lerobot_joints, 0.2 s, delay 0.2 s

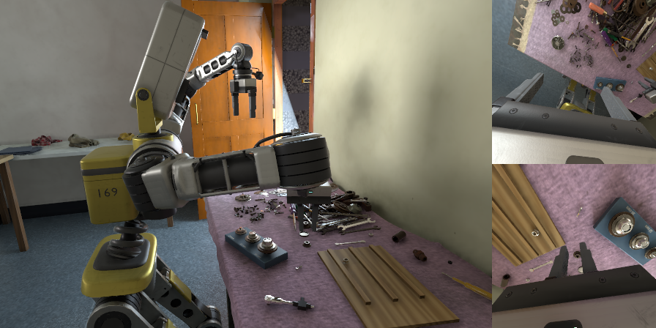R joints 105 34 -105 105 -80 80 -4, 425 -117 97, 0 0 -100, -95 31 0, 23. L joints 157 51 -121 98 -48 110 -119, 340 271 373, 0 0 -100, 31 -95 0, 110. Torso joints 350. Base. Camera 119 -818 472, 19 95 -25, 98 -21 -4
{"right_j1.pos": 104.7, "right_j2.pos": 34.1, "right_j3.pos": -105.4, "right_j4.pos": 104.6, "right_j5.pos": -79.9, "right_j6.pos": 80.4, "right_j7.pos": -3.9, "right_grip.pos": 21, "left_j1.pos": 157.4, "left_j2.pos": 51.1, "left_j3.pos": -120.6, "left_j4.pos": 98.2, "left_j5.pos": -47.5, "left_j6.pos": 109.8, "left_j7.pos": -118.7, "left_grip.pos": 100, "t1.pos": 350.5, "forward.pos": 0.0, "left.pos": 0.0, "turn_left.pos": 0.0}

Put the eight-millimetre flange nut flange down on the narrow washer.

{"right_j1.pos": 101.7, "right_j2.pos": 35.1, "right_j3.pos": -103.7, "right_j4.pos": 93.9, "right_j5.pos": -80.8, "right_j6.pos": 82.8, "right_j7.pos": -57.8, "right_grip.pos": 21, "left_j1.pos": 157.4, "left_j2.pos": 51.1, "left_j3.pos": -120.6, "left_j4.pos": 98.2, "left_j5.pos": -47.5, "left_j6.pos": 109.8, "left_j7.pos": -118.7, "left_grip.pos": 100, "t1.pos": 350.4, "forward.pos": -0.2, "left.pos": 0.0, "turn_left.pos": 0.0}
